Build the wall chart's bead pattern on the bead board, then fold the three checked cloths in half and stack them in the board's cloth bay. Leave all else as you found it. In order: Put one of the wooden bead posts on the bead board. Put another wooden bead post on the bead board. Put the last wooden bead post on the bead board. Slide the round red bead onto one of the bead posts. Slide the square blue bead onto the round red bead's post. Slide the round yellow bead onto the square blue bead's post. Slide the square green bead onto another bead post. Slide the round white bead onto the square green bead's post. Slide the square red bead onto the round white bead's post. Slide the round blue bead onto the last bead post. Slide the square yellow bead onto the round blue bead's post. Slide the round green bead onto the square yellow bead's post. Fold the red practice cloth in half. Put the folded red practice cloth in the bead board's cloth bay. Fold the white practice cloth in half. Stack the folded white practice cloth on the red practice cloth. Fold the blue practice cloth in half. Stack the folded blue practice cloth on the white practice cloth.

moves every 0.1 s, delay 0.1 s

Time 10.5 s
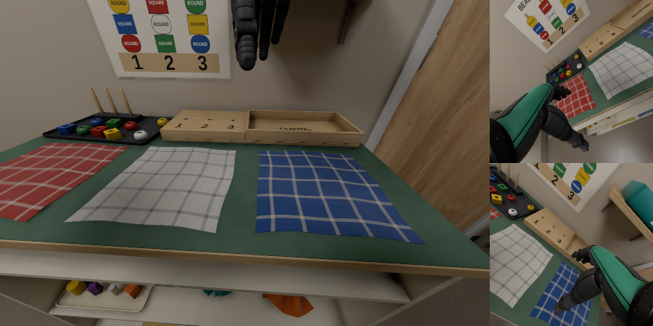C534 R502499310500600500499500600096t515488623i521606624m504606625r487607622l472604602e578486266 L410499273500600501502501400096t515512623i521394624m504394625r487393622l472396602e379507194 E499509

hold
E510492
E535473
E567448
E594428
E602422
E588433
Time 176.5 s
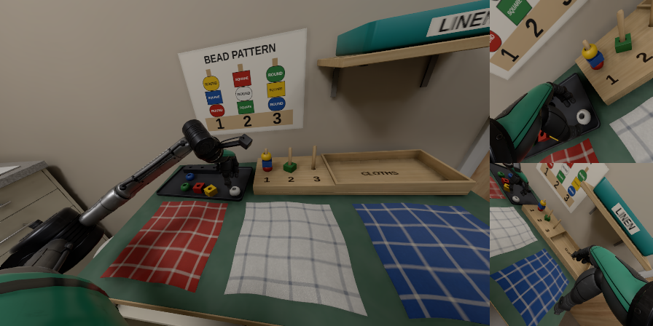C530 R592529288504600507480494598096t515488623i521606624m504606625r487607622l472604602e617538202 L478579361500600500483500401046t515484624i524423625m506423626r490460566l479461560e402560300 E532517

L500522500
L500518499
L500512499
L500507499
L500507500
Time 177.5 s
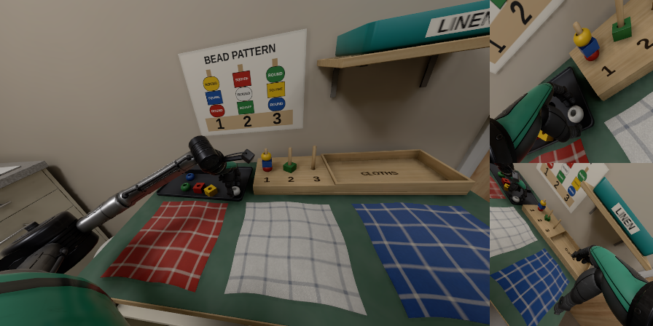C530 R592529288504600507480494598096t515488623i521606624m504606625r487607622l472604602e617538202 L478587361501600499483499401045t515483624i524424625m506423626r490460566l479461560e400560299 E532517

Lt500495500i500505500m500506500
Lt500495500i500505500m500506500
Lt500494500i500505500m500506500
Li500505500m500506500
Lt500493500i500505500m500506500
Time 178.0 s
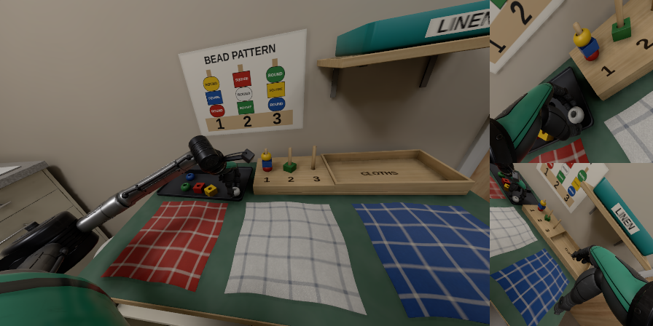C530 R592529288504600508480493598096t515488623i521606624m504606625r487607622l472604602e617538202 L478587361501600499483499401035t515482625i524432625m506433626r490460566l479461560e400560299 E532517

Li500505500m500506500
Lt501497499i500503500m500501499
Lt501492498m500502498r500500499l500500499
Lt501487498i499503499m500504498r500500497l500500498
Ll501500497
Lm500503499r500500497
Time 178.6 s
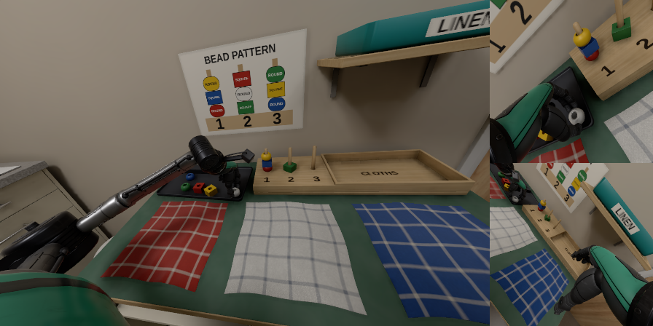C530 R592529288504600508480493598096t515488623i521606624m504606625r487607622l472604602e617538202 L478587361501600499483499401030t515482624i524436626m506438625r490460565l479461559e400560299 E532517

Lm500503499r500500497l501499497
Lt501487498r500500497
Lr500500497l500500498
Lr500500497l500500498
hold
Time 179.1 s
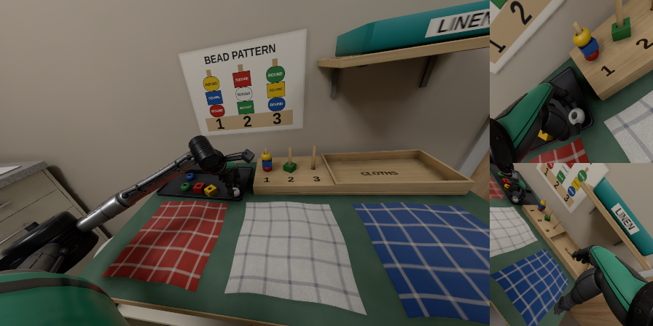C530 R592529288504600508480493598096t515488623i521606624m504606625r487607622l472604602e617538202 L478587361501600499483499401029t515481624i524436626m506438625r490460561l479460555e400560299 E532517

Lr500499497l500499498
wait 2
L500506501i500504499r499499499l500499499
L500504501
L500502502
L500499502r500498499l500499499
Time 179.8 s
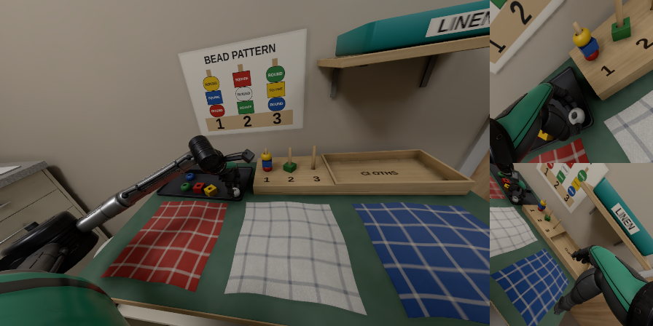C530 R592529288504600507480494598096t515488623i521606624m504606625r487607622l472604602e617538202 L478587361501600499483499401029t515481624i524436626m506438625r490459557l478459552e400560299 E532517

L500496501
L500493500
L499492499
L500492500t500495499m500505498
L500493500t500497500m500505499r500500501l501501501
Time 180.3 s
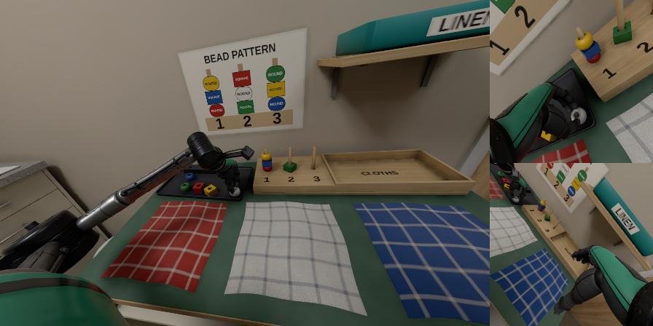C530 R592529287504600507480494598096t515488623i521606624m504606625r487607622l472604602e617538202 L478585361500600500483500401017t515471623i524439625m506440625r490457556l478458551e401560299 E532517

L500493500t500497500i499502500
L500495500t500496500i499502500m500502500
L500496500t500500501i500503501m500502501r500502509l500502508
Lt500499501m500503501
Lt500498501i501504500m500503501
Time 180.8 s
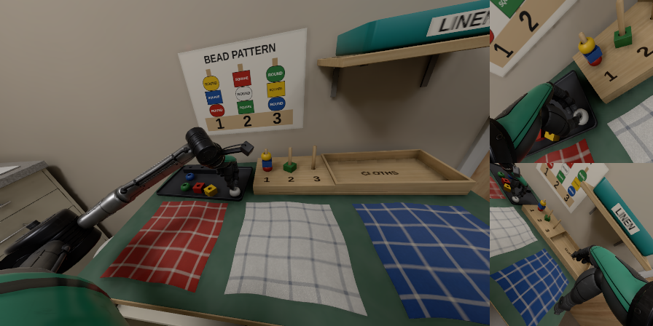C530 R592529288504600507480494598096t515488623i521606624m504606625r487607622l472604602e617538202 L478582361500600500483500401010t515468624i523442625m506444625r490459561l479460556e401559299 E532517

Lt500496501i500506500m500504501
Lt500496500i500506500m500504500
Lt500495500
Lt500499500i500495500m500494500
L500499500500498500500t500506500i501485501m500487500
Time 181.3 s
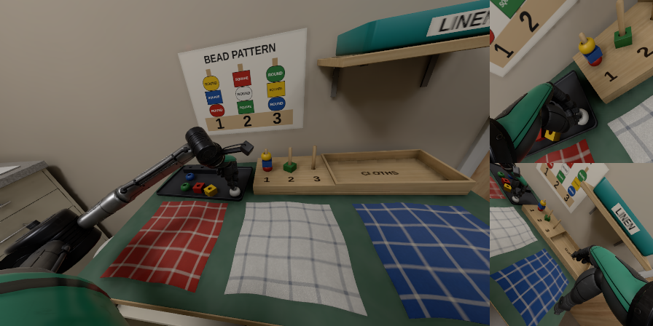C530 R592529288504600507480494598096t515488623i521606624m504606625r487607622l472604602e617538202 L478582361500600500483500401000t515464624i524448626m506449625r490459566l478461559e401559299 E532517

L500499500500495500500t499513500i500483501m500482500
L500499499500491500500t500517500i500483500m500482500
L500499499500489500500t500514500i500487499m500486500
L500498499500485500500i500492499
L500498499500483501500
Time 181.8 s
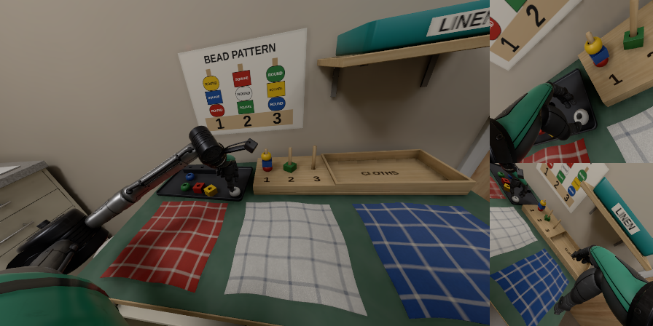C530 R592529288504600507480494598096t515488623i521606624m504606625r487607622l472604602e617538202 L478581361501600500496500400040t515480625i524426626m506426625r490459566l478461559e403561301 E532517

L500499499500481501500
L500499500500481501500
L500498500500481500500
L500498499500482500500
L500498499500484500500e513499508
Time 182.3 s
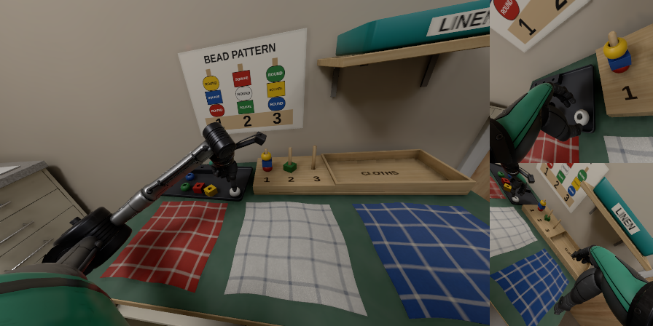C530 R592529288504600507480494598096t515488623i521606624m504606625r487607622l472604602e617538202 L478581361501600500529500404044t515483624i524424626m506424625r490459566l478461559e412565305 E532517

L500499500500486501500e508492508
L499499500500490501500e503486507
L499499499500493500500e499486505
hold
hold
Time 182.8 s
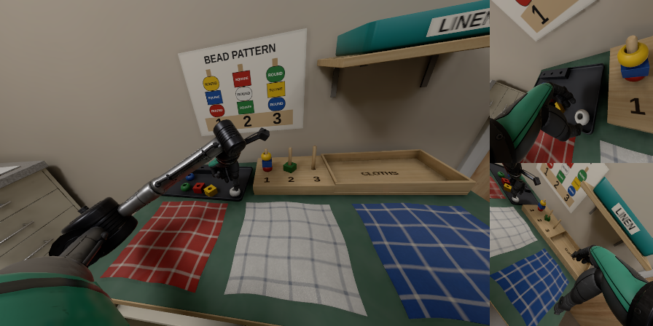C530 R592529288504600507480494598096t515488623i521606624m504606625r487607622l472604602e617538202 L478580360501600500547500412044t515483624i524424626m506424625r490459566l478461559e415562309 E532517

L500500500
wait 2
L500501500500498500500e501497501
L500503501500496500500e501496502
L500506501500495500500e501494503
L500510501500494500500e501495503
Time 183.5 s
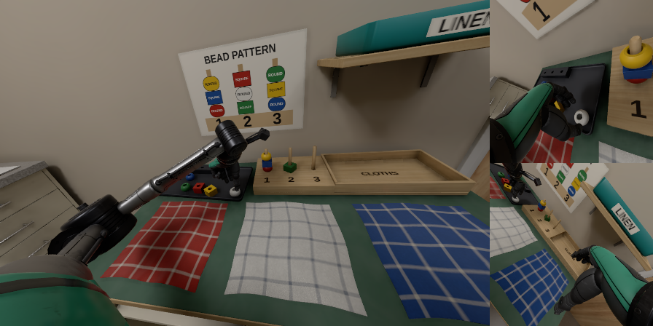C530 R592529288504600507480494598096t515488623i521606624m504606625r487607622l472604602e617538202 L478581361501600500550500414044t515483624i524424626m506424625r490459566l478461559e415560309 E532517

L500514501500495500500e500498501
L500517500e499502498
L500515499e498503497
L500511499
L500506500
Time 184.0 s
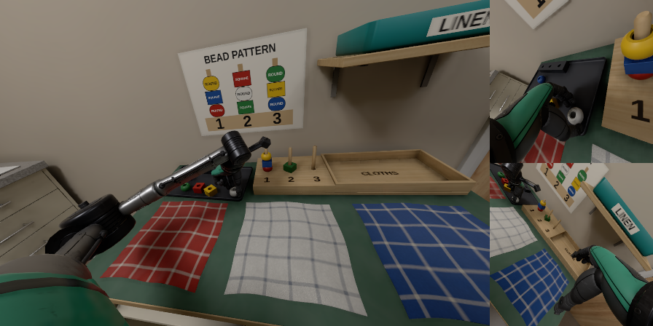C530 R592529288504600507480494598096t515488623i521606624m504606625r487607622l472604602e617538202 L478588361501600500555499416044t515483624i524424626m506424625r490459566l478461559e415560309 E532517

hold
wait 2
Lt500496500i500503500m500503500
Lt500494500i500506500m500505500
Lt500494500m500505500
Lt500495500i500506500m500505500
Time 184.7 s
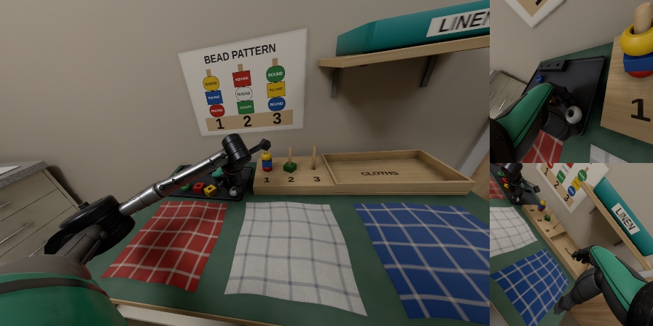C530 R592529288504600507480494598096t515488623i521606624m504606625r487607622l472604602e617538202 L478589361501600500555499416041t515481624i524425626m506425625r490459566l478461559e415560309 E532517

Lt500496500i500506500m500505500
Lt500501500i500501500m500505500
Lt500496499i499502499m500501499
Lt501491498i499503499m500502499r500500498l501500498
Lt501489498i499504499r500500497
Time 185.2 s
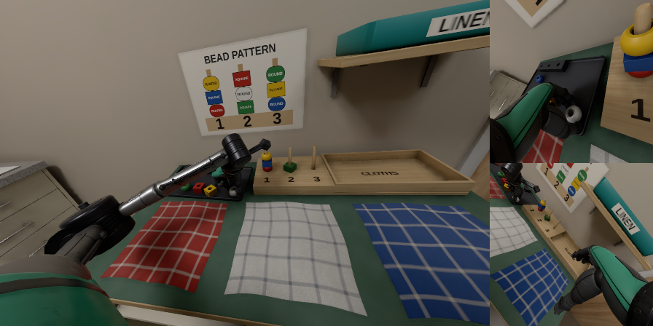C530 R592529288504600507480494598096t515488623i521606624m504606625r487607622l472604602e617538202 L478589361501600500555499416032t515478625i524431626m506431626r490459566l478461559e415560309 E532517

Li500505499m500503499l501499497
Lm500504499r500500497
Lr500500497l501500498
Ll500500498
Lr500500497l500500498
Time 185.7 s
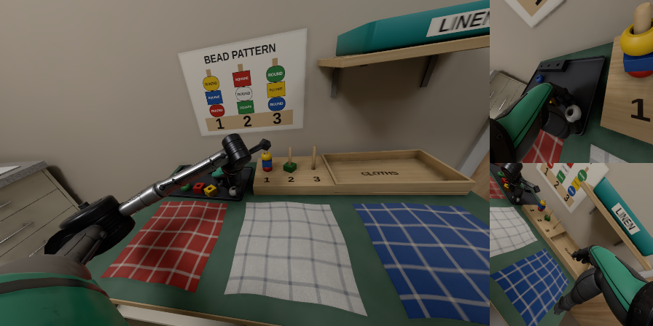C530 R592529288504600507480494598096t515488623i521606624m504606625r487607622l472604602e617538202 L478589361501600500555499416030t515476624i524431625m506430625r490459561l479460556e415560309 E532517

hold
Lr500499497l500499498
hold
L500499500
L500495500r500499498l500499498
L500490499
L500483499
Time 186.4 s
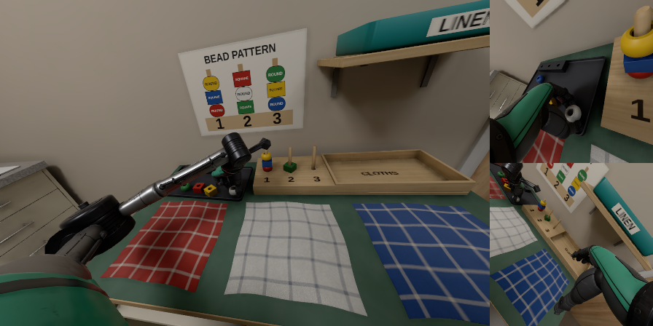C530 R592529288504600507480494598096t515488623i521606624m504606625r487607622l472604602e617538202 L478588361501600500555499416030t515476624i524431625m506430625r490458557l478459552e415560309 E532517

L500478500e502489505
L501473501500503500500e501486505
L503473501500506500500e501484505
L506475502500510500500e501487503
L508479503500513500500
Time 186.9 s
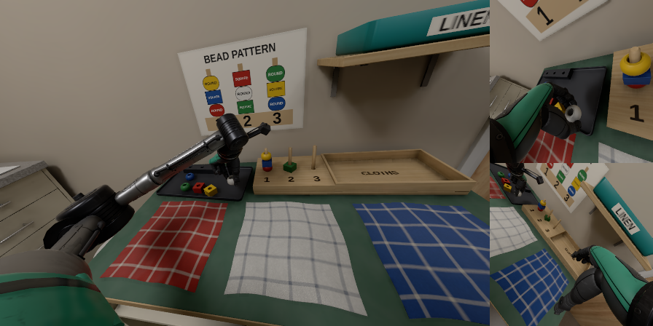C530 R592529287504600507480494598096t515488623i521606624m504606625r487607622l472604602e616538202 L479577361501600500550500414030t515476624i524431625m506430625r490458556l478458551e415555311 E532517

L509480503500515500500
L509481502500516500500
L510481502500515500500
L510481502500515500500
L509481503500515499500
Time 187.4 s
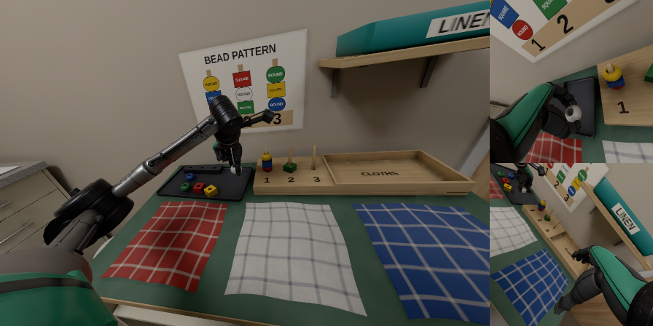C530 R592529288504600507480494598096t515488623i521606624m504606625r487607622l472604602e617538202 L484567363500600500526500403030t515476624i524431625m506430625r490458556l478458551e416552312 E532517

L509480503500516499500
L509480503500515499500
L510482502500515500500
L512484503500515500500
L514486504500516500500
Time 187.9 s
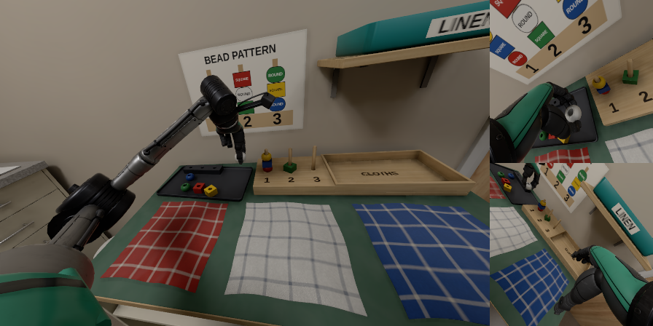C530 R592529288504600507480494598096t515488623i521606624m504606625r487607622l472604602e617538202 L489558364500600499499499400030t515476624i524431625m506430625r490458556l478458551e418549313 E532517

L518491505501515499500
L523496506500515499500
L526499506500515500500
L527500507500516500500
L527500507501515499500
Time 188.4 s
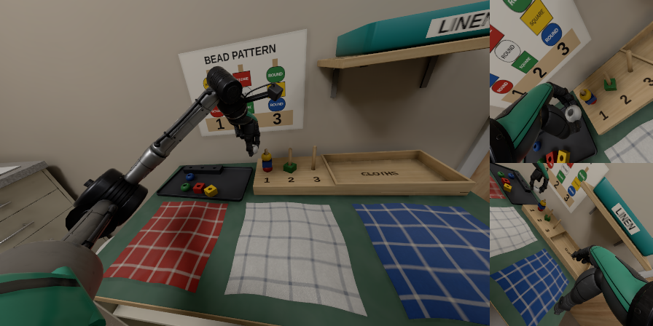C530 R592529288504600507480494598096t515488623i521606624m504606625r487607622l472604602e617538202 L500554367500600499472499404030t515476624i524431625m506430625r490458556l478458551e424549316 E532517

L526500507501515499500
L526500506500515499500e516497505
L527500507500515500500
L527500507500515500500
L527500507501515499500
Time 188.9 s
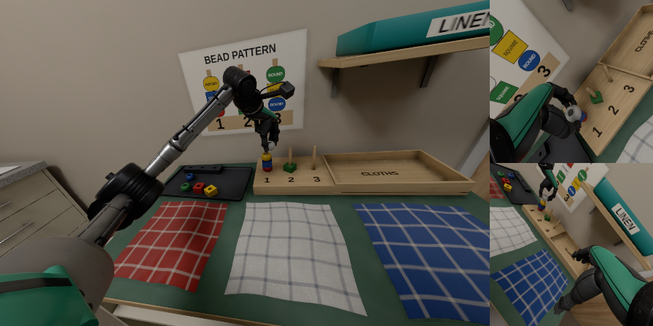C530 R592529288504600507480494598096t515488623i521606624m504606625r487607622l472604602e617538202 L512555370500600499450499413030t515476624i524431625m506430625r490458556l478458551e433548319 E532517

L526500506501515499500
L525500506501515499500
L521500506500513500500
L517500505500510500500
L513500503500507499500
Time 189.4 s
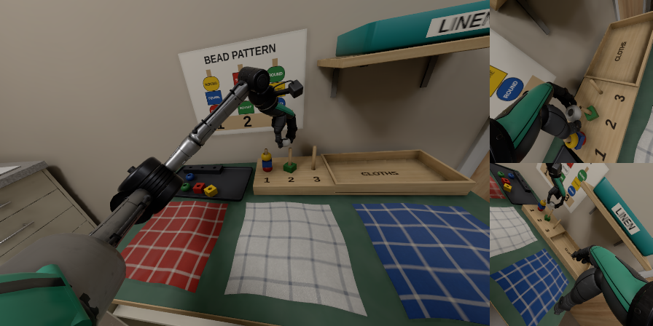C530 R592529288504600507480494598096t515488623i521606624m504606625r487607622l472604602e617538202 L526555374500600499428499431030t515476624i524431625m506430625r490458556l478458551e444547320 E532517

L509499502500505499500
L504499501
L502499500501501500500
hold
hold
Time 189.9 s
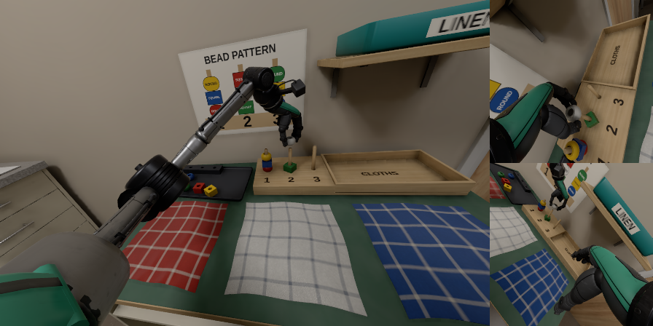C530 R592529288504600507480494598096t515488623i521606624m504606625r487607622l472604602e617538202 L529555375500600500424500435030t515476624i524431625m506430625r490458556l478458551e448546320 E532517

L499500500
L499501500
L500503500
L500504500
L500504500
L500504500
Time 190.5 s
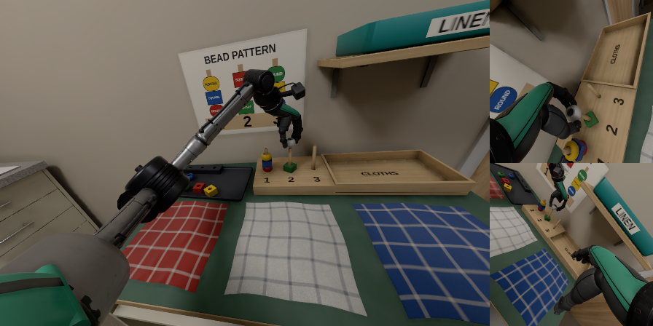C530 R592529288504600507480494598096t515488623i521606624m504606625r487607622l472604602e617538202 L529556375500600500424500435030t515476624i524431625m506430625r490458556l478458551e447547320 E532517

L500505500
L500506499
L500507499
L500507499
L500508500
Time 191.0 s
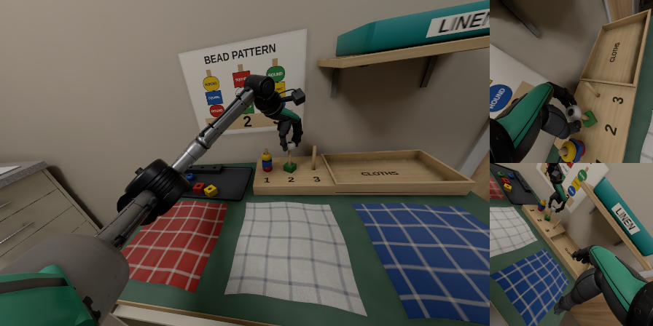C530 R592529288504600507480494598096t515488623i521606624m504606625r487607622l472604602e617538202 L529560375500600500424500435030t515476624i524431625m506430625r490458556l478458551e447549320 E532517

L500509500
L500512500
L499514500
L499514500
L500514499
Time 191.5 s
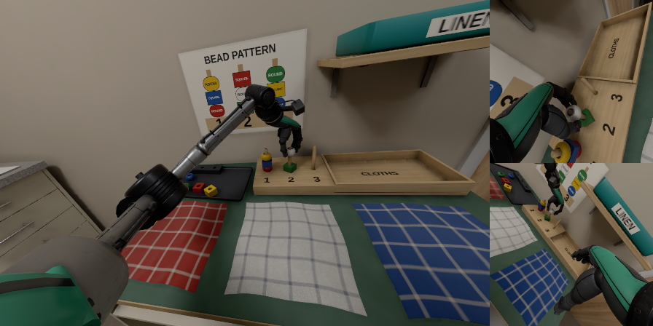C530 R592529288504600507480494598096t515488623i521606624m504606625r487607622l472604602e617538202 L529565375500600500424500435030t515476624i524431625m506430625r490458556l478458551e445552320 E532517

L500514499
L500514500
L500513500
L500510500
L500506499
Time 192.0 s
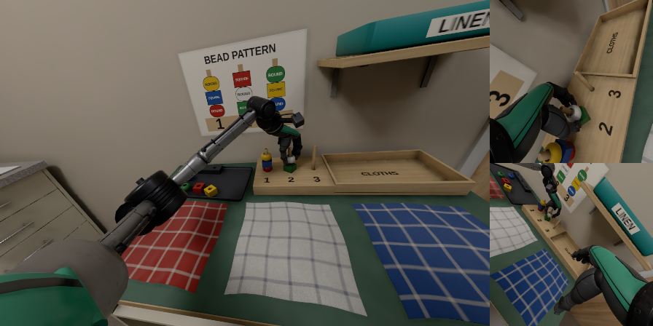C530 R592529288504600507480494598096t515488623i521606624m504606625r487607622l472604602e617538202 L529572375500600500424500435030t515476624i524431625m506430625r490458556l478458551e444555319 E532517

hold
hold
Lm500505498r499499500
Lt501493499i499504500m500504499
Lt500498500i500501500m500501500r500499500
Lt500501500i500499500m500499500r501501500
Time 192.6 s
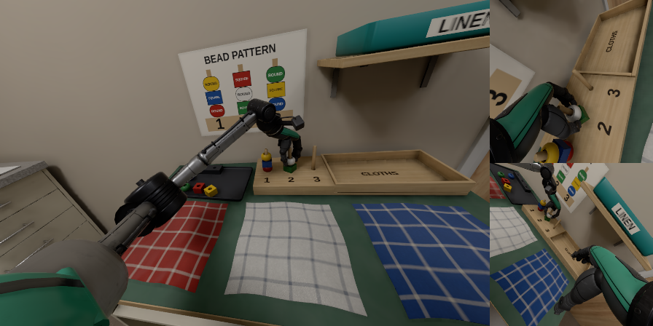C530 R592529288504600507480494598096t515488623i521606624m504606625r487607622l472604602e617538202 L529574375500600500424500435030t515476624i524431625m506431625r490458556l478458551e444556319 E532517

Lt500501500i500498500m500498500
Lt500502500i500498500m500498500
Lt500502500i500497500m500497500
Lt500505500i500494500m500495500r500500501l500501501
Lt500505500i500494500m500495500r500502503
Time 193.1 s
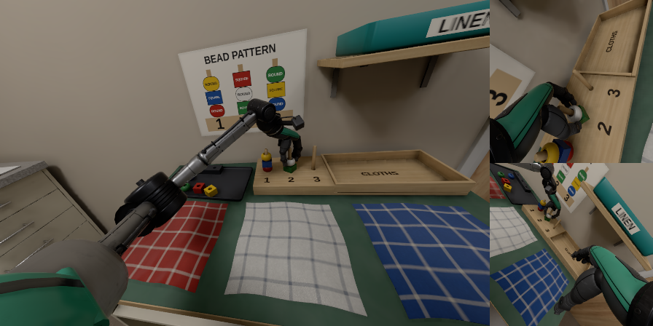C530 R592529288504600507480494598096t515488623i521606624m504606625r487607622l472604602e617538202 L529574375500600500424500435035t515479625i524429626m506428626r491458556l478458551e444556319 E532517

Lr499501506l500502505
Lr499501504l500501504
hold
Lr500499504l501501503
Ll501501503
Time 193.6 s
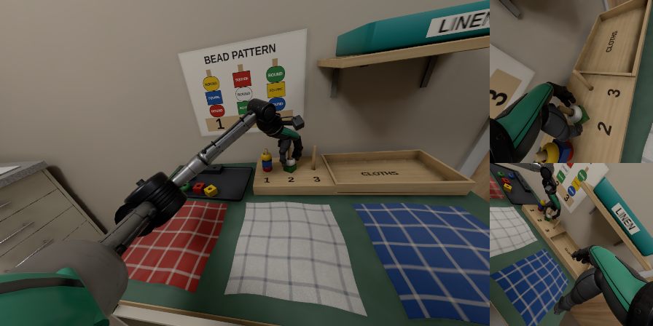C530 R592529288504600507480494598096t515488623i521606624m504606625r487607622l472604602e617538202 L529573375500600500424500435046t515483625i524423626m506423626r490460561l478460555e444556319 E532517

hold
Lr500500502l500500502
hold
Lr500501501
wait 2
L499495500
L499489500
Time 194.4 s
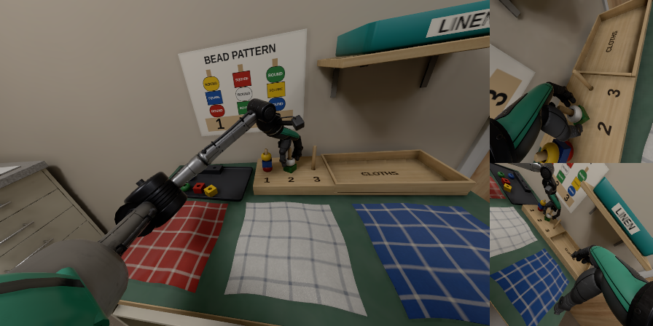C530 R592529288504600507480494598096t515488623i521606624m504606625r487607622l472604602e617538202 L529574375500600500424500435046t515484625i524423626m506423626r490460566l478461559e444556319 E532517

L500481500
L500476500
L499469500e505483504
L496466500
L488470500500497500500
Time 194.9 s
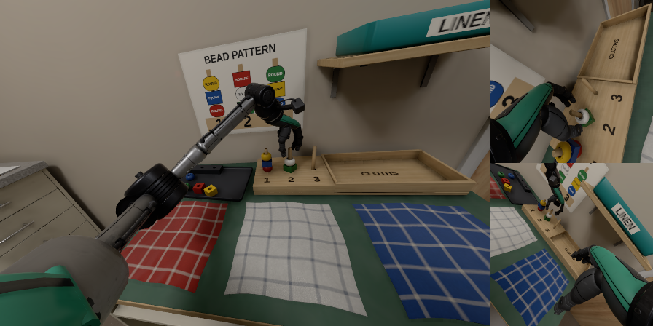C530 R592529288504600507480494598096t515488623i521606624m504606625r487607622l472604602e617538202 L529562375500600500424500435046t515484625i524423626m506423626r490460566l478461559e445551320 E532517

L479479499500494500500
L468489499500491500500
L462496498500490500500
L458500498499490500500
L458500498499490500500
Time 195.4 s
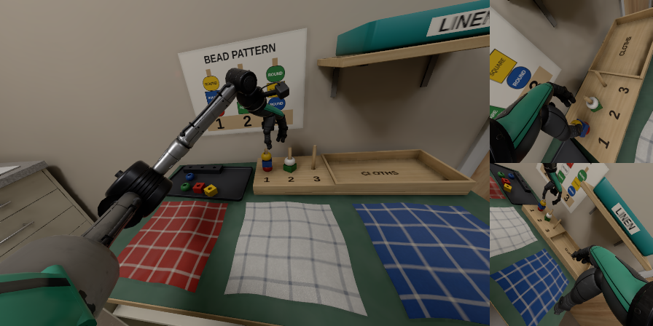C530 R592529288504600507480494598096t515488623i521606624m504606625r487607622l472604602e616538202 L515554375501600500433501426046t515484625i524423626m506423626r490460566l478461559e437548319 E532517

L458500498499489500500
L458500498500489501500
L459502498500490501500e467497488
L459505498499491500500e466496486
L460510498499492500500
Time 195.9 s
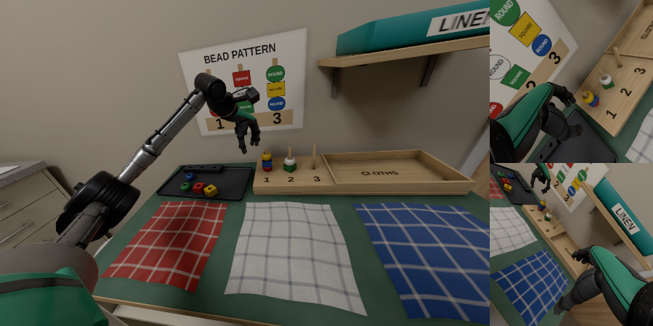C530 R592529288504600507480494598096t515488623i521606624m504606625r487607622l472604602e617538202 L496555374500600500446501416046t515484625i524423626m506423626r490460566l478461559e420549314 E532517

L461513498500492500500
L461515498500493500500
L461516498499493500500
L461516498499493500500
L461516498500493501500
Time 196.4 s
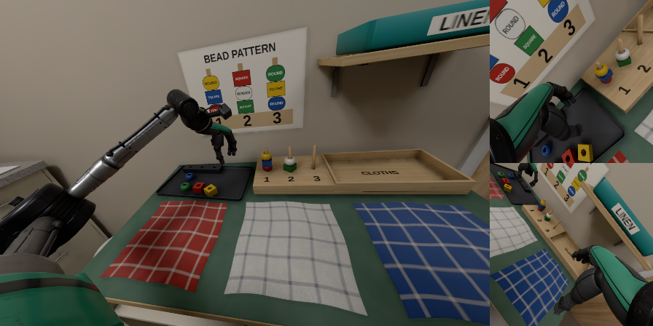C530 R592529287504600507480494598096t515488623i521606624m504606625r487607622l472604602e617538202 L474562372501600500459500409046t515484625i524423626m506423626r490460566l478461559e402546304 E532517

L461516498500494501500
L462516498500494500500
L462516498500493500500
L463515498500493500500
L468513498500494500500
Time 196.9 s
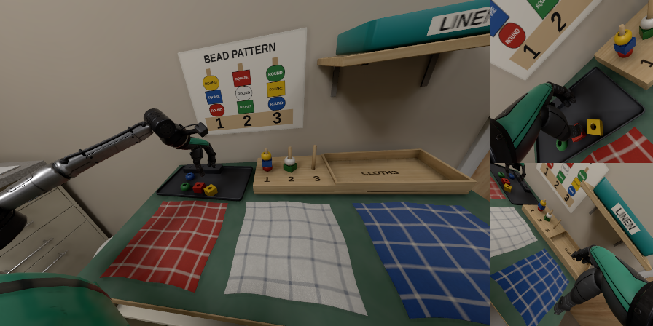C530 R592529287504600507480494598096t515488623i521606624m504606625r487607622l472604602e617538202 L455571371500600500470500405046t515484625i524423626m506423626r490460566l478461559e389536290 E532517

L474511499499495500500
L481508499500497500500
L487505499500498500500
L493502499
hold
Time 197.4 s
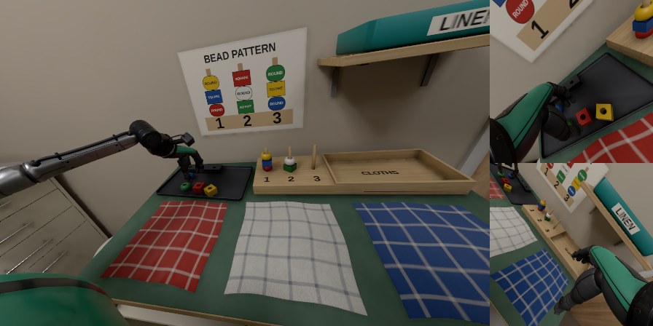C530 R592529287504600507480494598096t515488623i521606624m504606625r487607622l472604602e617538202 L444575371500600500476500403046t515484625i524423626m506423626r490460566l478461559e384528281 E532517

hold
hold
L500504500
L500509501
L500515502500499500500
L501520502
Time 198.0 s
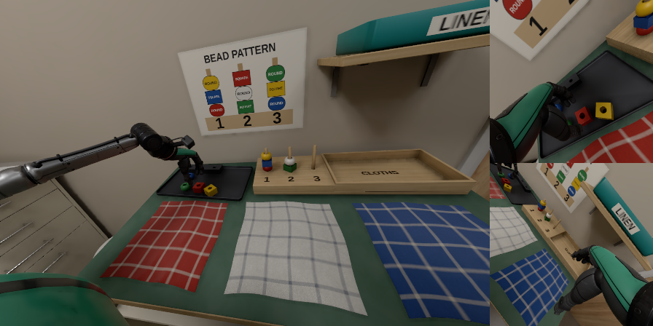C530 R592529287504600507480494598096t515488623i521606624m504606625r487607622l472604602e617538202 L444578371500600500477500403046t515484625i524423626m506423626r490460566l478461559e384528281 E532517

L501523501
L501522500
L500518500
L500512500
L500507500
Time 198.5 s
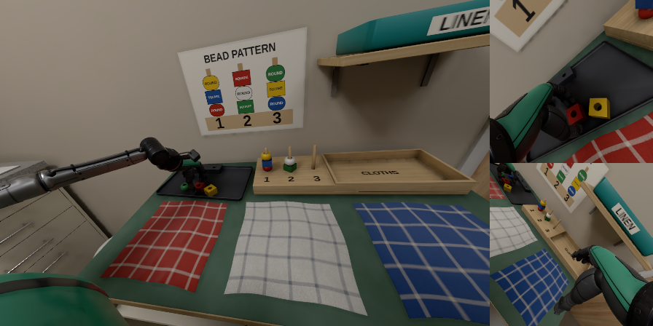C530 R592529287504600507480494598096t515488623i521606624m504606625r487607622l472604602e617538202 L444588372500600500477500403046t515484625i524423626m506423626r490460566l478461559e385529282 E532517

hold
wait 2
Lt500495500i500506500m500506500
hold
Lt500495500i500506500
Lt500495500i499507500m500506500
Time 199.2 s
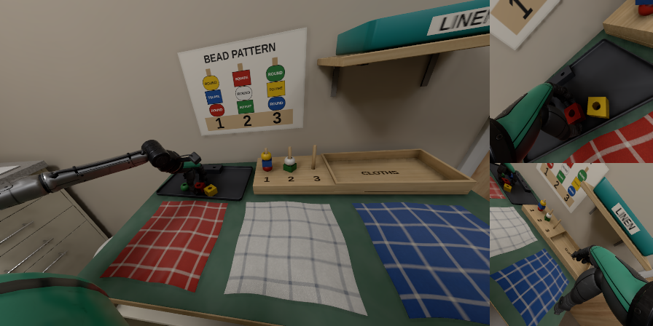C530 R592529287504600507480494598096t515488623i521606624m504606625r487607622l472604602e617538202 L444589372500600500477500403038t515480625i524427626m506427626r490460566l478461559e385529283 E532517

Lt500495500i500507500m500506500
Lt500495500i500507500m500506500
Lt500496499i500502499m500501499
Lt501491497i499503498m500502498r500500498l501500498
Lt501489497i499503498m500503498r500500497
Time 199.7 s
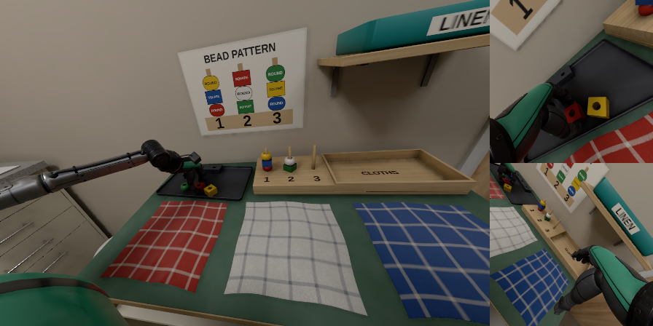C530 R592529287504600507480494598096t515488623i521606624m504606625r487607622l472604602e617538202 L444589372500600500477500403031t515479625i524433626m507432626r490460566l478461559e385529283 E532517

Lt501489498i499505499m500505499l501499497
Lt501491499i499506499r500500497
Lr500500497l501500498
Lr500500497l500500498
hold
